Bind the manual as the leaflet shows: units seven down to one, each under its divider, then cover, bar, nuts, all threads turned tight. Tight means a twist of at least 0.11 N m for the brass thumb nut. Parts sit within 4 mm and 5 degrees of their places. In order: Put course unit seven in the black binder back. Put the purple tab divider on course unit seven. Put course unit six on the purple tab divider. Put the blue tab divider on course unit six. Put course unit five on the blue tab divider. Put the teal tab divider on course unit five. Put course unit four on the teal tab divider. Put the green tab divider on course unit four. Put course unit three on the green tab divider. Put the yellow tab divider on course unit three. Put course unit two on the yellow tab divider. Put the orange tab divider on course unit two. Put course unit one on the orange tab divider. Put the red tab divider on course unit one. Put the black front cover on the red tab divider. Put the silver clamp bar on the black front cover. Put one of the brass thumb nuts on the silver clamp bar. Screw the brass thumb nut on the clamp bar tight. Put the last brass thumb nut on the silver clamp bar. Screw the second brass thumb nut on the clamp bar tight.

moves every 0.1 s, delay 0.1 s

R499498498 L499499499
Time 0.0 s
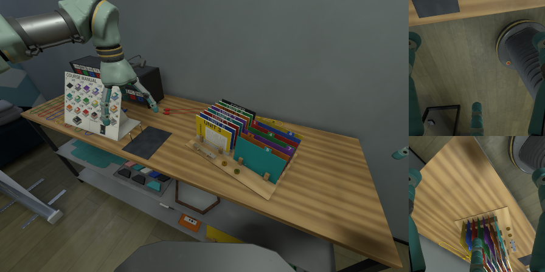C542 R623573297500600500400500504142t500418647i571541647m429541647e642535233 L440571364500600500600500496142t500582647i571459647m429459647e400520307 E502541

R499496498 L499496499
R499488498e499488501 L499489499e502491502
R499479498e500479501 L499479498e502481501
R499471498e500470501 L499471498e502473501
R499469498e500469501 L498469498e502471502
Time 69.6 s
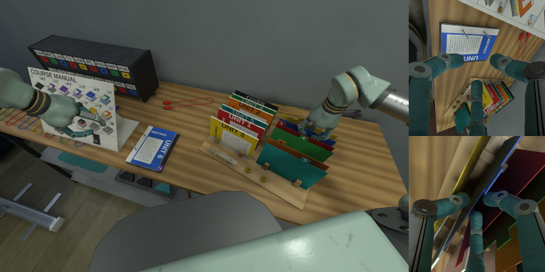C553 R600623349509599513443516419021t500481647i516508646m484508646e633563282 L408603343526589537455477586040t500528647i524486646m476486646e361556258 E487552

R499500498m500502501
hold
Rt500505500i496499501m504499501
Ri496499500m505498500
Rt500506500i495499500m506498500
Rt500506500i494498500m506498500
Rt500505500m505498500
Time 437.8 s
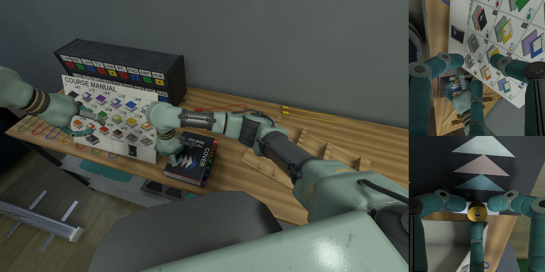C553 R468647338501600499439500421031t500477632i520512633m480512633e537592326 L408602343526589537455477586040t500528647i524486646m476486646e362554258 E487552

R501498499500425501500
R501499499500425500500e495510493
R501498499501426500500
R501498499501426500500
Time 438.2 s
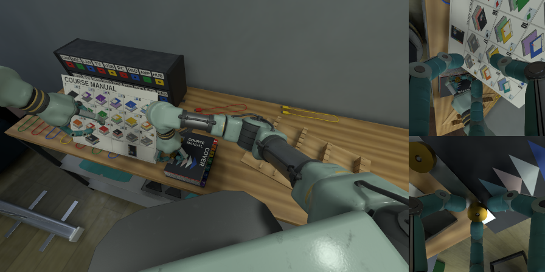C553 R468646338500600499506499400031t500477632i520512633m480512633e537595324 L408602343526589537455477586040t500528647i524486646m476486646e362554258 E487552

R501498499500425500500
R501499499500425500500e495510492
R502499499500437500500
R501499499500459501500
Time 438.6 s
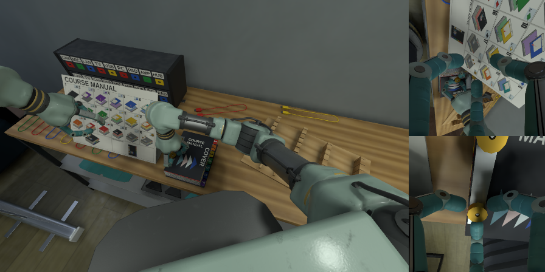C553 R468647338501600500583500444031t500477632i520512633m480512633e536597322 L408602343526589537455477586040t500528647i524486646m476486646e362554258 E487552

hold
R501498499
hold
hold
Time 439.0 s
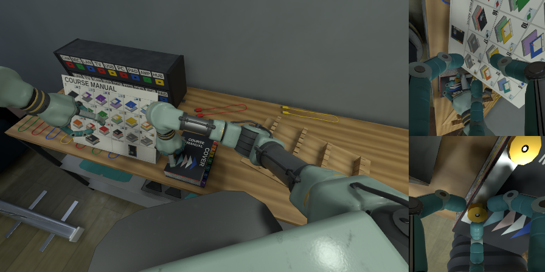C553 R468647338500600500594500467031t500477632i520512633m479512633e535599321 L408602343526589537455477586040t500528647i524486646m476486646e362554258 E487552

hold
hold
R502499500
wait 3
R501499499t500504500i496498500m504498500
Rt500505500i495497500m505497500
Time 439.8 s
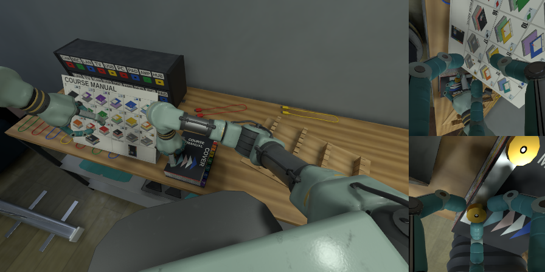C553 R468647338500600500594500467030t500477632i520512633m480512633e536599321 L408602343526589537455477586040t500528647i524486646m476486646e362554258 E487552

hold
Rt500500499i498499498m502499498
Rt500505496i491495493m509495493
Rt500510493i486492488m515491488
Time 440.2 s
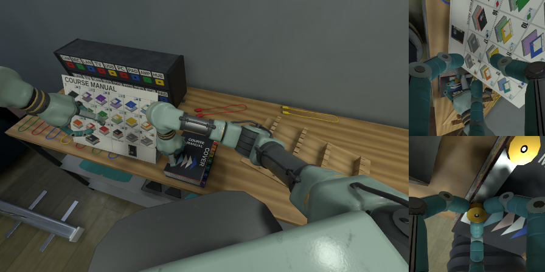C553 R468647338500600500594500467022t500480632i516509632m483510633e536599321 L408602343526589537455477586040t500528647i524486646m476486646e362554258 E487552

Rt500508495i488493492m513492491
Rt500507496
R501497499t500508496i488493492m514493491
Rt500509495i487492490m515493490
R501497499500504500500t500506496i490494493m511495493
R501497499500523500500t500505497i491495494m510496494
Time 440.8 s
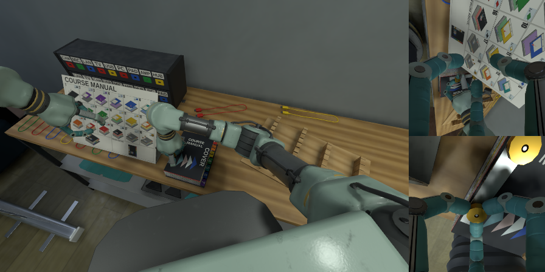C553 R468647338500600500594500467018t500483631i514508631m485508631e536600321 L408602343526589537455477586040t500528647i524486646m476486646e362554258 E487552

R501497499500545500500i492496495m509496495
R501497499500563500500t500504497m508496495e499492505
R501497499500571500500
R501498499500574500500t500505497i491496494m509495494
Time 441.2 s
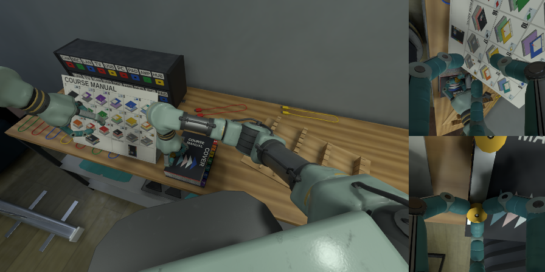C553 R468647337500600500570500428019t500482631i515508631m485509632e536598322 L408602343526589537455477586040t500528647i524486646m476486646e362554258 E487552

R501497500500575500500t500506496i490495493m510494493e499491505
R501497500500575500500t500507496i488495492m511493492
R501497499500575500500
R501497499500575500500m510494492
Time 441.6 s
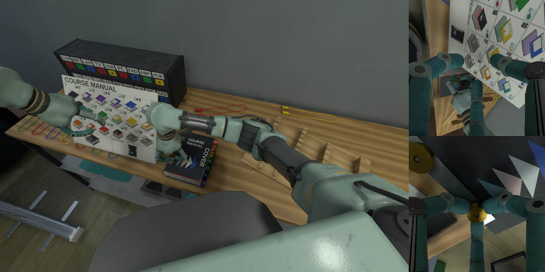C553 R468647337500600500495500400018t500482631i515508631m485509631e537596324 L408602343526589537455477586040t500528647i524486646m476486646e362555258 E487552

R501497499500575500500i489495493m510494493e499491505
R501497499500575500500t500506496
R501497499500571500500m510495493
R501497499500552500500
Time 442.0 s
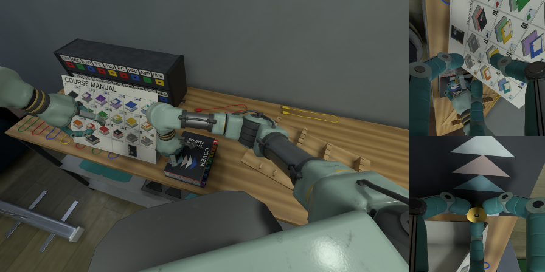C553 R468647337500600500424500435018t500482631i515508631m485508631e537593325 L408602343526589537455477586040t500528647i524486646m476486646e362555258 E487552

R501497499500530500500
Rt500504498i491497495m508496495
Rt500503498i493498496m506497496
hold
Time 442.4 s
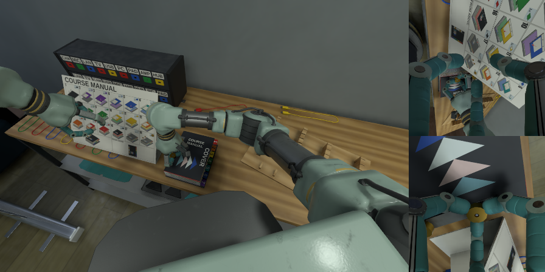C553 R468647337500600500406500466019t500482631i515508631m485509632e537591326 L408602343526589537455477586040t500528647i524486646m476486646e362555258 E487552

hold
R501497500
R501496500500504501500
R501496500500523501500
R501496500500546501500i492497495m507496495e500496502
R501496500500564500500t500505498e499494503
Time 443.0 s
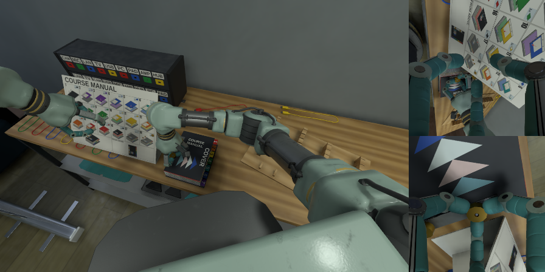C553 R468647337500600500404500471019t500482631i515508631m485509632e538590327 L408602343526589537455477586040t500528647i524486646m476486646e362555258 E487552

R501497500500572500500t500506497i490496494m509495494
R501497500500575500500t500507496i489495493m510494493
R501497499500576500500i488495492
R501496499500576500500t500506496i489496493m509495494
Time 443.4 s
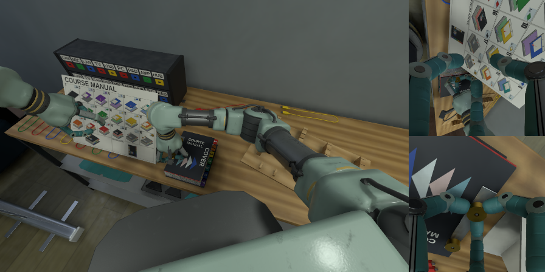C553 R468647338500600500409500542019t500482632i515508631m485508631e538588328 L408602343526589537455477586040t500528647i524486646m476486646e362554258 E487552

R501497499500576500500m508496494e499490504
R501497499500576500500t500505496i490497494
R501497499500576500500i491497494
R501496499500576500500m508496495e498490504
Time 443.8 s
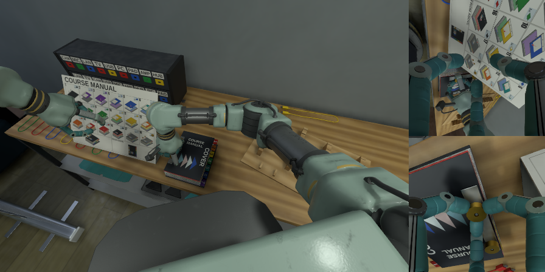C553 R468647337500600500470500595019t500482632i515508631m485508632e538584329 L408602343526589537455477586040t500528647i524486646m476486646e362554258 E487552

R501496499500573500500e498491503
R501497499500553500500
R501496499500531500500i490496494m509495494
hold
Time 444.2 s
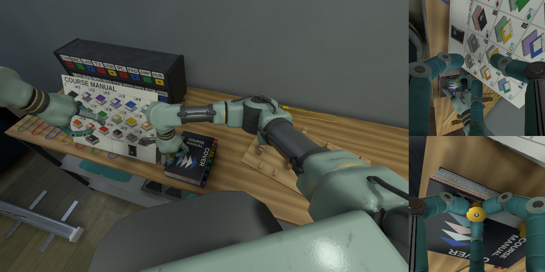C553 R468647337500600500545500589019t500482631i515508631m485509632e538581330 L408602343526589537455477586040t500528647i524486646m476486646e362554258 E487552

hold
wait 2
Rt500503498i495498497m504498497
R501497499t500499500i499500500m501500500
Rt500498500i501501500m499501500
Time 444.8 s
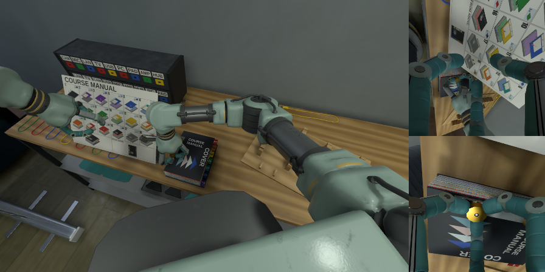C553 R468647337500600500555500584019t500482631i515508632m485509632e538581330 L408602343526589537455477586040t500528647i524486646m476486646e362554258 E487552

Rt500497500i502501500m498501500
Rt500497500i503502499m497501499
R502499499m498501499
Ri503502500
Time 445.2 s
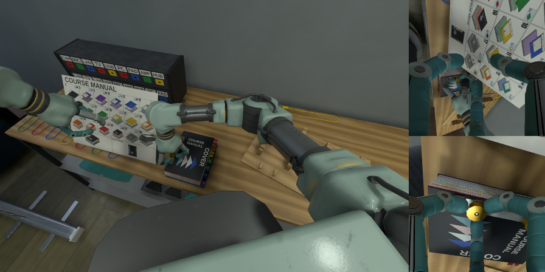C553 R468646338500600500555500584025t500478631i517509632m482510632e538581331 L408602343526589537455477586040t500528647i524486646m476486646e361554258 E487552

Rm499501500
R502499499500488500500t500499501
R502499499500466500500m499501501
R501499499500445500500
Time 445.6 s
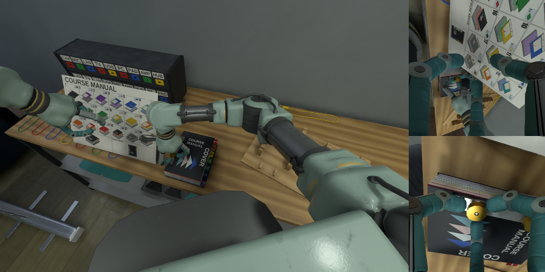C553 R468647338500600500550500587029t500477632i520511632m481511632e538581331 L408602343526589537455477586040t500528647i524486646m476486646e362554258 E487552

R501499499500432501500
R501499499500427501500i501501501e500513495
R502499499500425501500
R502499499500425500500
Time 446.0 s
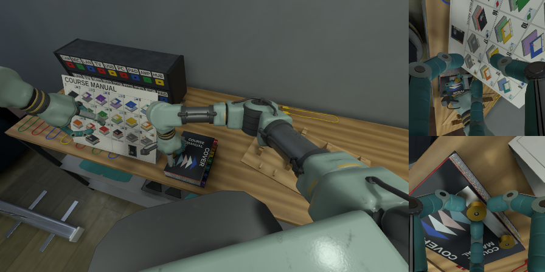C553 R468647338500600500481500598030t500476633i520511632m480512633e538583330 L408602343526589537455477586040t500528647i524486646m476486646e362554258 E487552

R501498499501425500500
R501498499500425500500e497512494
R501498499500424500500
R501499499500425500500
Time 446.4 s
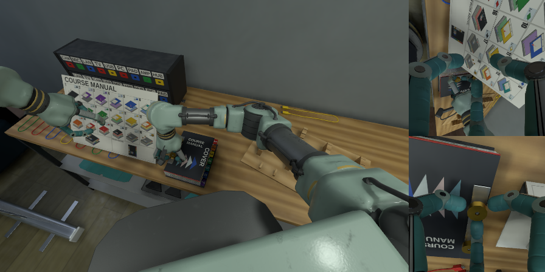C553 R468646338500600500415500553031t500476633i520512633m480512633e538586329 L408602343526589537455477586040t500528647i524486646m476486646e362554258 E487552

R501499499500425500500
R501499499500425500500
R501499499500425500500e496511493
R501499499500425500500
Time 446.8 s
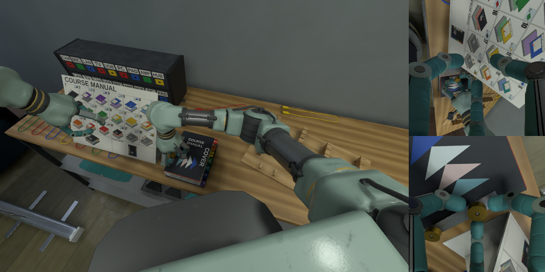C553 R468646338500600500401500484031t500476633i520512633m480512633e538589327 L408602343526589537455477586040t500528647i524486646m476486646e362554258 E487552

R501498499500425501500
R501498499500424501500
R501498499500424500500e496510494
R501498499500424500500
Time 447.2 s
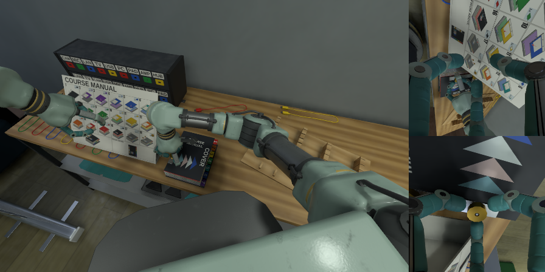C553 R468647338500600499454499411031t500476633i520512633m480512633e537593325 L408602343526589537455477586040t500528647i524486646m476486646e362555258 E487552

R501499499500425500500
R501499499500425500500
R501499499500425501500e496511492
R501498499500425501500
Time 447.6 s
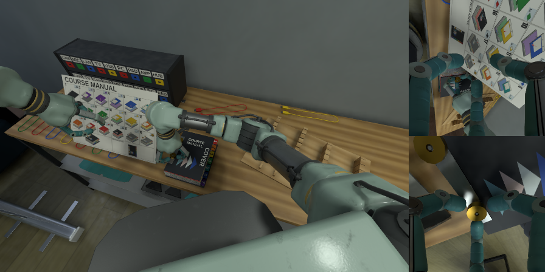C553 R468646338501600499534499406031t500476633i520512633m480512633e536595324 L408602343526589537455477586040t500528647i524486646m476486646e362554258 E487552

R502499499500425501500
R501498499501437500500
R501499499501459500500
hold
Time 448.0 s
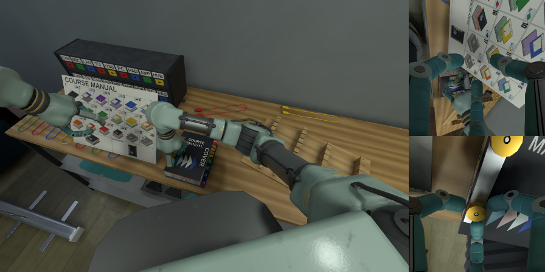C553 R468647338501600500590499456031t500476633i520512633m480512633e536598322 L408602343526589537455477586040t500528647i524486646m476486646e362554258 E487552

R501498499500493500500
hold
hold
hold
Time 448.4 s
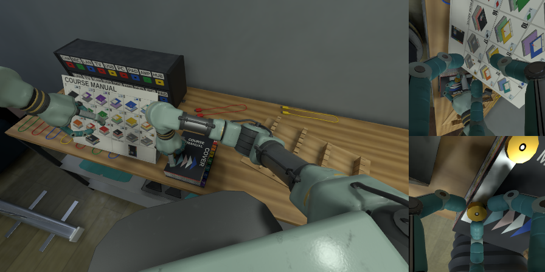C553 R468647338501600500594499466031t500476633i520512633m480512633e535599321 L408602343526589537455477586040t500528647i524486646m476486646e362554258 E487552

Rt500504500i496498500m504498500
R502499499t500505500m504497500
R502499499500500501500t500505500i495497500m504497500
Rt500501499i497498498m502498498e499505497
Rt500506496i491495493m510495493
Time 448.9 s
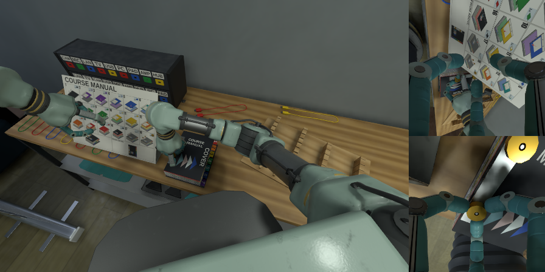C553 R468647338500600500594500466022t500481633i516510633m483509633e536599322 L408602343526589537455477586040t500528647i524486646m476486646e362554258 E487552

R501500499500504501500t500510493i486492489m515492489
R501499499500523500500i487493491
R501498499500545500500t500508495i489494493m512493492
R501498500500563500500t500507496i490494494m510493493e500492505
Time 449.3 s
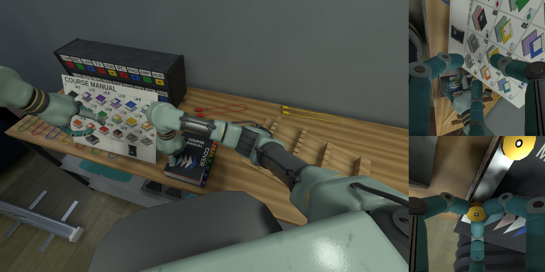C553 R468647337500600500589500455018t500482631i514508631m486509631e536600321 L408602343526589537455477586040t500528647i524486646m476486646e362554258 E487552

R501498500500571500500i491495494m509493494
R502498500500573500500t500506497i491495495m508493495
R502498500500574500500t500506496i490495494m509493493e500492505
R502498500500575500500t500505497i493496496m507494495
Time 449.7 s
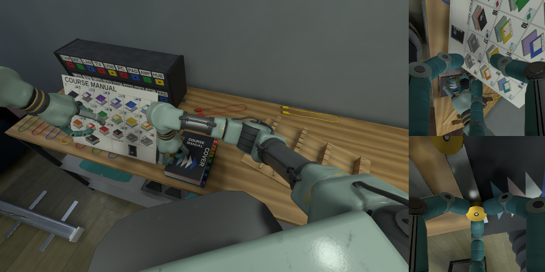C553 R468647337500600500535500406018t500482631i515508631m486509631e537597323 L408602343526589537455477586040t500528647i524486646m476486646e362554258 E487552

R502498499500575500500i492496495
R502498499500575500500i492495495m508493494e500493504
R502498499500575500500t500507496i491495494m509493493
R502499499500575500500
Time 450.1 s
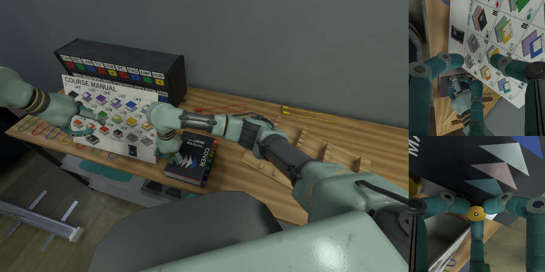C553 R468647337500600500455500410018t500482631i515508631m485509631e537594324 L408602343526589537455477586040t500528647i524486646m476486646e362554258 E487552

R502498499500571500500t500506496
R502498499500552500500i491496495m508493494
hold
R502498499500512500500
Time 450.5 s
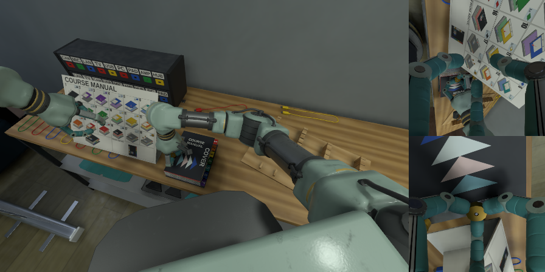C553 R468647337500600501408500461018t500482631i515508631m485509631e538591326 L409602343526589537455477586040t500528647i524486646m476486646e362554258 E487552

hold
hold
hold
Rt500510493i486492489m514489488
R503498498499501500500t500516489i479488482m520486481
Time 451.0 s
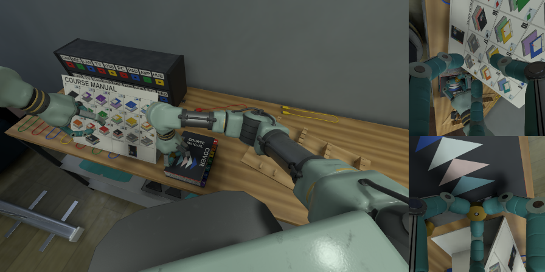C553 R468647338500600501406500467018t500482631i515508631m485509631e538591326 L409602343526589537455477586040t500528647i524486646m476486646e362554258 E487552

R503498498499509500500
R503498498499517500500
R503498499500517500500i480489484m520487483
Rt500514490e499502499
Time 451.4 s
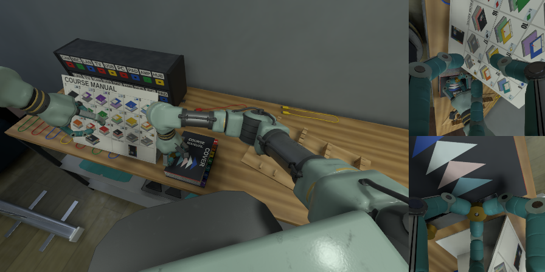C553 R468647337500600500403500477017t500483631i514508631m485508631e538590326 L409602343526589537455477586040t500528647i524486646m476486646e362554258 E487552

Ri481489484m519487483
R502498498
Rt500513491i481488485m519491485
hold
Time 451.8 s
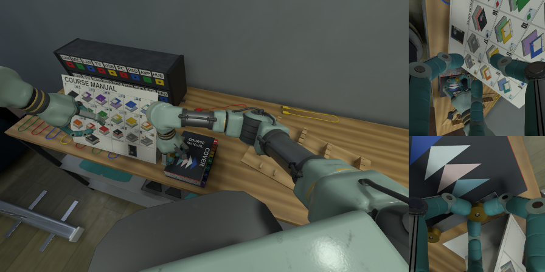C553 R468647337500600500401500484016t500484630i514509631m484504630e538590326 L409602343526589537455477586040t500528647i524486646m476486646e362554258 E487552

Rt500509494i486490490m516495490
R501497498t500506496i490492493m512498493
R501497498501511501500t500504497i493494495m510499495
R501497498501531501500t500503498i494495496m508501497
R501497498500551501500t500502499i495496497m506501498
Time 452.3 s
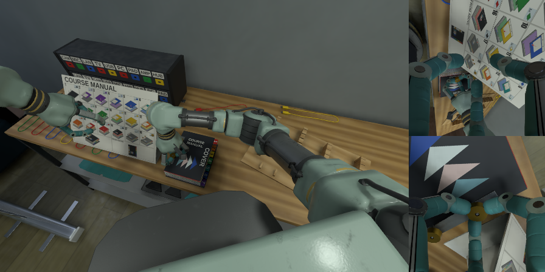C553 R468647337500600500401500489018t500483631i515508631m485506631e538590326 L408602343526589537455477586040t500528647i524486646m476486646e362554258 E487552

R501498498500563500500e499493503
R501498497500568500500i494498497
R501498498500570500500t500501499i495501498m502498498
R501498499500571500500m502495498
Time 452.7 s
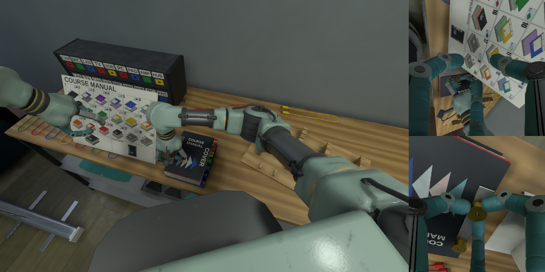C553 R468647337500600500415500552019t500483631i517505631m486511632e538588328 L408602343526589537455477586040t500528647i524486646m476486646e361554258 E487552

R501498499500571500500e499492503
R502499500500571500500i495503498m503493497
R502499499500571500500t500502498i494502497m504493496
R502498499500571500500t500503498i492501497m506492495
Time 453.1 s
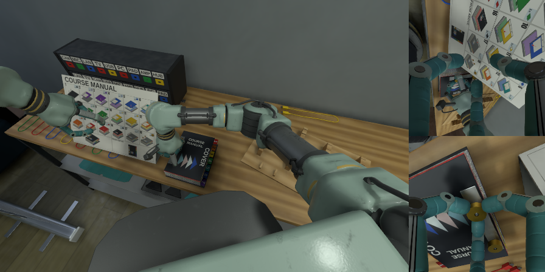C553 R468647337500600500475500597020t500482631i516507631m485510632e538585329 L408602343526589537455477586040t500528647i524486646m476486646e362554258 E487552

R502499498500571500500t500505497i491499495m507492494
R501498498500559500500t500507496i490495494m509491493e498494502
R501498498500538500500m507489493
R501498498501519500500i489496494
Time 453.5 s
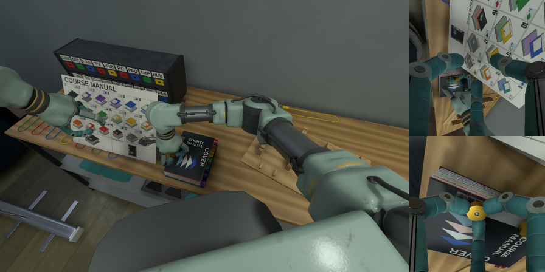C553 R468647337501600500540500592019t500482631i515508631m487511631e538581330 L408602343526589537455477586040t500528647i524486646m476486646e361554258 E487552

R501498499i488498493
Ri488499494m507491494
hold
R501498499500500501500t500508495i486498492m509489492
Rt500513491i479494485m516486485
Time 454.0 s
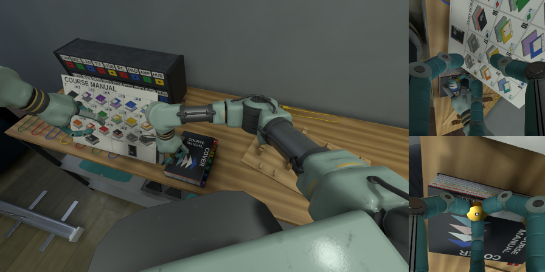C553 R468647337501600500554499584018t500482631i516507631m486509631e538581330 L408602343526589537455477586040t500528647i524486646m476486646e362554258 E487552

R501498499500501502500t500515489i477492482m518484482
R501498499500508501500
R501498499500514501500t500515490i477493483
R501498499500514501500m518484483
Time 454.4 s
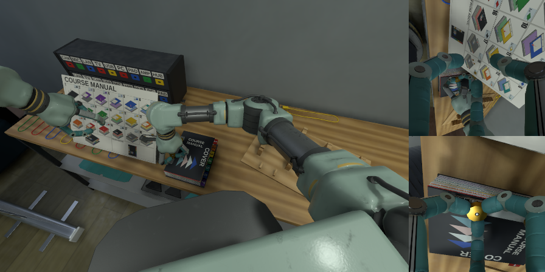C553 R468647337500600500555500583018t500482631i516506631m486509631e538582330 L408602343526589537455477586040t500528647i524486646m476486646e362554258 E487552

Ri477494483m517483483
Rt500514491i477495484m516483484
Rt500513491i478497485m515482485
Rm514482485
